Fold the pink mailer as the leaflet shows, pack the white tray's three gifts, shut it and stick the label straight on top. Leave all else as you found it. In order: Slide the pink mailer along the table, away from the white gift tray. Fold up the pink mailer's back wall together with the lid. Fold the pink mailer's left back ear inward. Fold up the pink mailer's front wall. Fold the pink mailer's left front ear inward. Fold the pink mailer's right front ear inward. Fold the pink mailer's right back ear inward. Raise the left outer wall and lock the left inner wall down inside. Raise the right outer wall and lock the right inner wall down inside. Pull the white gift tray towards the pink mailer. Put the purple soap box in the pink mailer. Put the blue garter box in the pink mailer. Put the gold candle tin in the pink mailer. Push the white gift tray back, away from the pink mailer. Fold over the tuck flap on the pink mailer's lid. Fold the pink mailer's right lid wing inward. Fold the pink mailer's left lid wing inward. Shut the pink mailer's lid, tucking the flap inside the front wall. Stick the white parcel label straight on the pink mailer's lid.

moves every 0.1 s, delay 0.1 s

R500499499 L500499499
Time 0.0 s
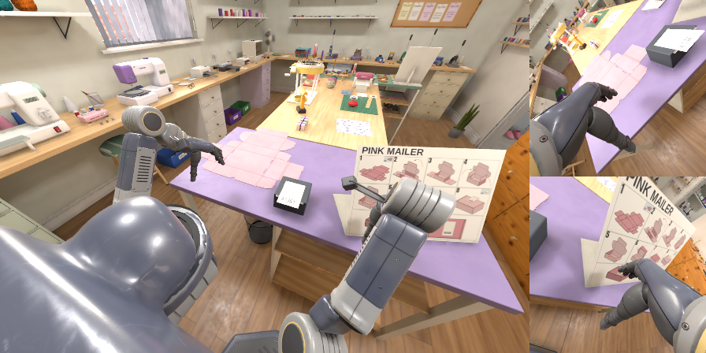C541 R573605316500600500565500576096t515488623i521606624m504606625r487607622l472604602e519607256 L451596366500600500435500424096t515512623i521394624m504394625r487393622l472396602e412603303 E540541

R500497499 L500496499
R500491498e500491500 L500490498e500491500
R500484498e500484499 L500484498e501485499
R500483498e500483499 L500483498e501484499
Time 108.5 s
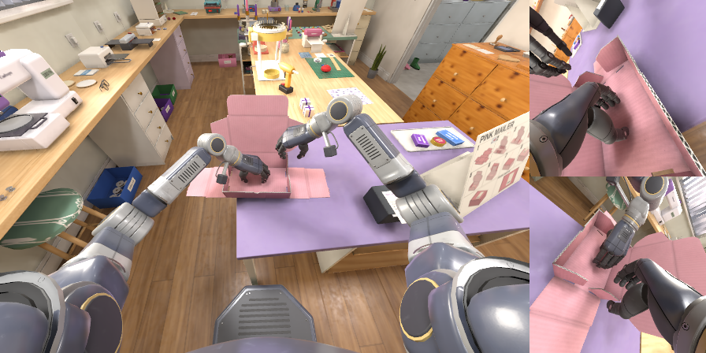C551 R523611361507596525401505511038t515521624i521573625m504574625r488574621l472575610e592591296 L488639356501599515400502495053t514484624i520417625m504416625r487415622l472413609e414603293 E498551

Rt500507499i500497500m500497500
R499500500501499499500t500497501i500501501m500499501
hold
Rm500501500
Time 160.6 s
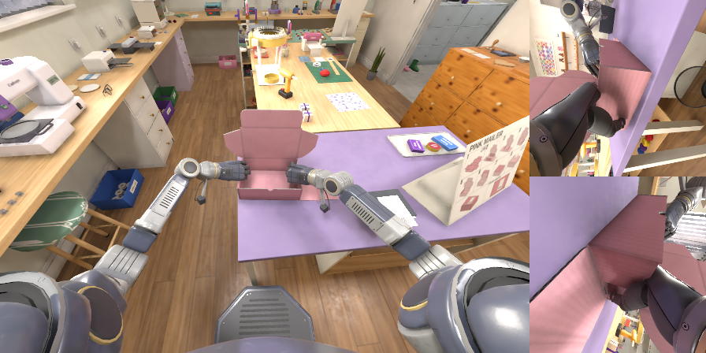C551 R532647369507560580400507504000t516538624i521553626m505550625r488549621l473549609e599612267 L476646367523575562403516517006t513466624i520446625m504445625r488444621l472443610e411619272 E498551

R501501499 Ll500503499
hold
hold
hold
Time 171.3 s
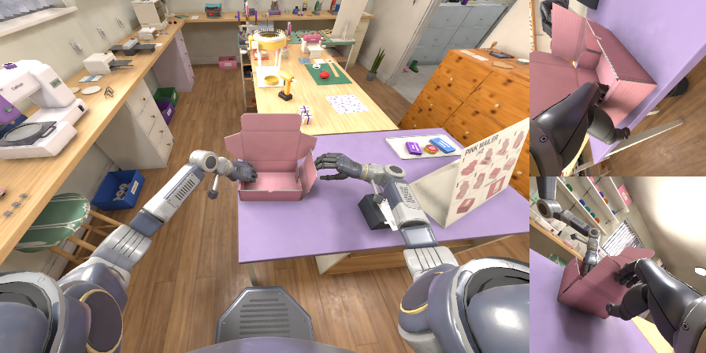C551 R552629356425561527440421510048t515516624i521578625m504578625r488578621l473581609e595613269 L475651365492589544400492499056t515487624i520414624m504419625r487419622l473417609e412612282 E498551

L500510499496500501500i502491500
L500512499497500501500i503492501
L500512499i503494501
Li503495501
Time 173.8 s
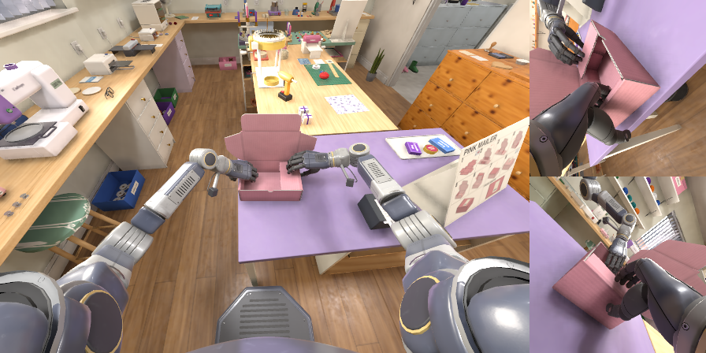C551 R531639364451585519413452490049t515515624i520578625m504579625r488578621l473581609e592603287 L476651366495591540400495498061t515491624i521414625m504416626r487415622l473413609e413611284 E498551

R494504501500504483500t501501500i501499500
R495505501500504483500e509487504 Li505502501
R496505501500504483500e508484507 Li505502500
R496505501500504483500e505484509
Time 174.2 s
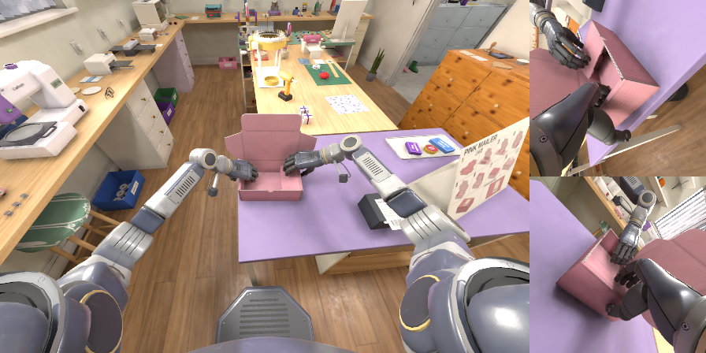C551 R530641365472594521404473495049t515515624i521577625m504579625r488578621l473581609e595599287 L476651366495591540400495498061t515491624i521415625m504416626r487415622l473413609e413611284 E498551

R495505501500503483500e502483511
R495506501500503483500t500501500i500500501e499482514 Li505503501
R495506501500504483500
R496506501500504484500
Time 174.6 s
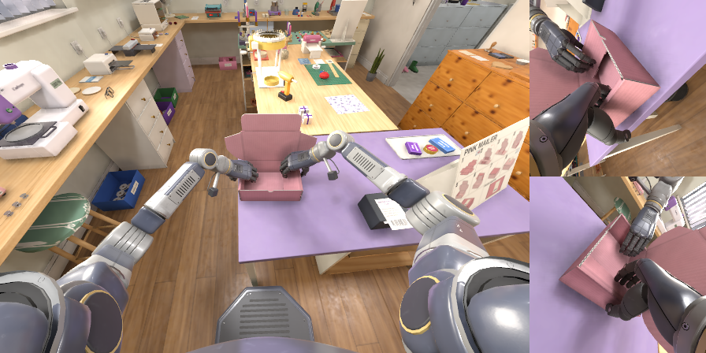C551 R529643365499598521400498501049t515515624i521578626m504579625r488578621l473581609e597592292 L476651366495591540400495498061t515491624i521414625m504416626r487415622l473413609e413611284 E498551

R497504501500502490500 Li505504501
Ri500500499
Rt500502500
Ri499500499
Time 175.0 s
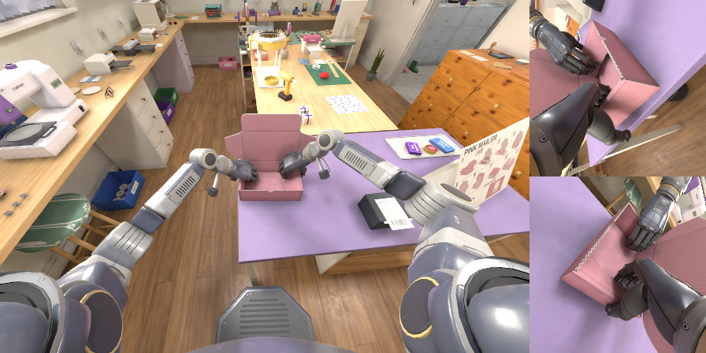C551 R529644365511597521401511503049t515514624i521578626m504579625r488578621l473581609e595587296 L476651366495591540400495498061t515491624i521415625m504416626r487415622l473413609e413611284 E498551

Rt500503500
Rt500501500m500497500r500498500l500498500
R501501500502499501500t500513498i500494499m500497499r500495500l500495500 Li504504502
R502501500504499502500t502526494i500487498m500493498
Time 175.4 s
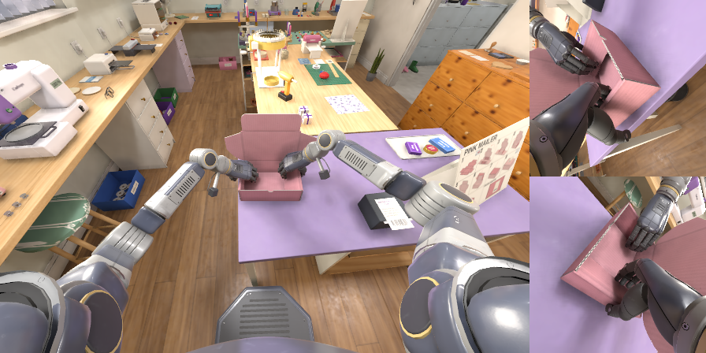C551 R529644365510597522401510503048t515515624i521578625m504578625r488576621l473578609e596588295 L476651366495591540400495498061t515491624i521415625m504416626r487415622l473413609e413611284 E498551

R502501500505499502500t503540487i500479496m500490497
R500501500504499502500t504540485i500479495m500491497
R498501499504499503500t503539484i500480495m500490498r500498500l500498500 Li504503500
R496500499505499503500t503532487i499484496m500491499r500493500l500492500
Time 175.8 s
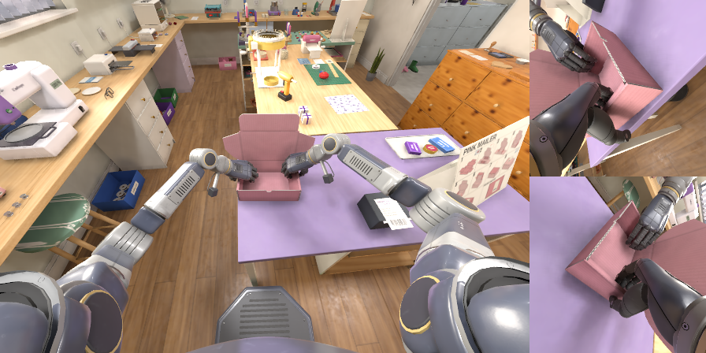C551 R531645366507595529400506503017t516533621i521565623m504566622r488573621l473575609e598590291 L476651366495591540400495499057t515491624i521422626m504416626r487415622l473413609e412611284 E498551

R496500499505499502500t503529488i499482495m500493500r500492500l500492500 Li504496500
R497501499504498502500i499481494m500493499r500493500l500493500 Li505495500
R499502500504498502500t503526489i500484494m500495498 Li505495500
R499502500505499502500t503527488i500483494m500495498 Li505494501
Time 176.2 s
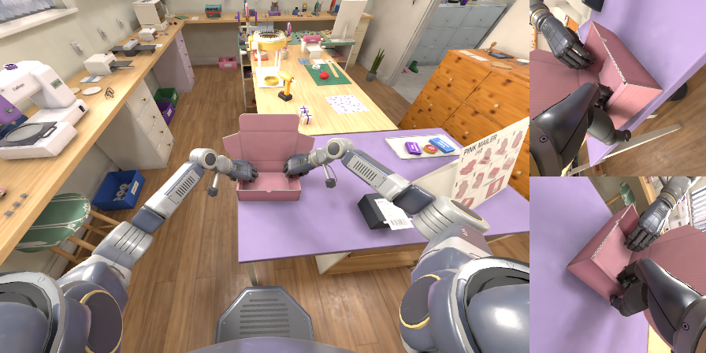C551 R531645366504594535400503501016t516533622i520565624m504564624r488565621l473567609e599592289 L476651366494591540400495498058t515491624i521420625m504416626r487415622l473413609e412611284 E498551

R500502500505499502500t503528488i500482494m500494498
R501503500505499502500t503533485i499478492m500490497r500496500l500497500e503504493 Li504494501
R501503501505499502500t504534484i499477492 Li504493501
R501503501505499502500i499476491m501489496l500497500
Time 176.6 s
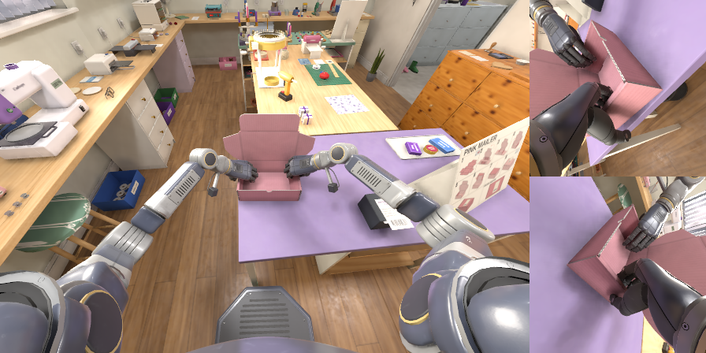C551 R532645366500591542400500500014t516535622i521565624m504563624r488562621l473565609e601595285 L476651366494591540400495498059t515491624i521419625m504416626r487415622l473413609e413611284 E498551

R502504501504499502500 Li504493501
R502504501504499501500m501488495r500494498 Li505492501
R503505501505499501500 Li505492500
R504505501505499501500
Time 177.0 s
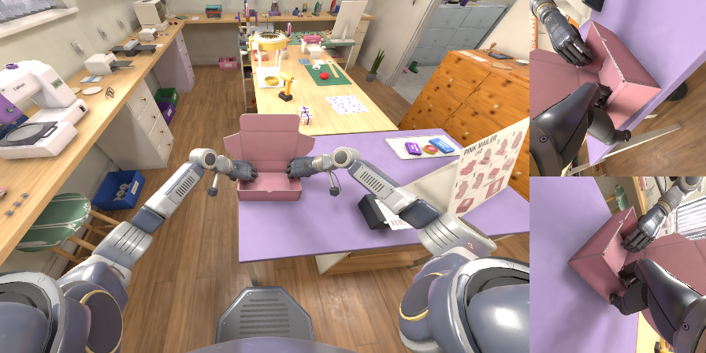C551 R533644366497588548400497499014t517535622i524565625m504563624r487560621l473563609e602598281 L476651366495591540400495498059t515491624i521418626m504416626r487415622l473413609e413611284 E498551

Li505492500
hold
Rt502532484i496475490m500487494 Li504492501
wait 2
R503505502500500500500 Li505491500
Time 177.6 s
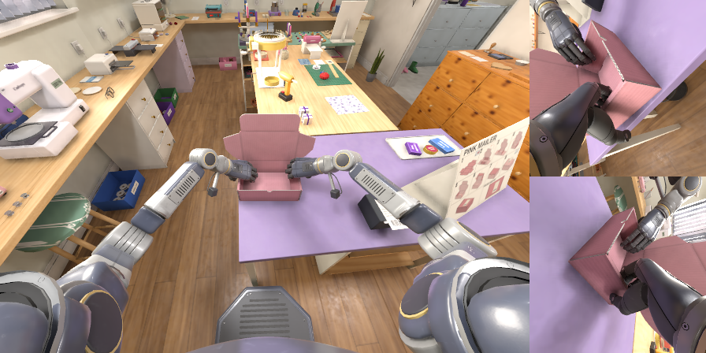C551 R533645366495586551400495498013t516536622i522565625m504563624r487560621l473563609e603599279 L476651366495591540400495498060t515491624i521417625m504416626r487415622l473413609e413611284 E498551

hold
hold
R503503503t502531485m501486493r501495498 Li505490500
R503502502
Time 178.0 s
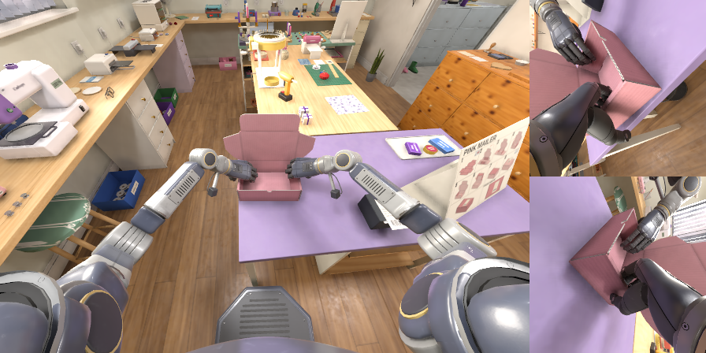C551 R533645366494586550400495498013t516536622i521565625m504563624r487560621l473563609e603600279 L476651366494591540400495498060t515491624i521417625m504416626r487415622l473413609e413611284 E498551

R503500502
R503499502
hold
R503499502 Li505489500
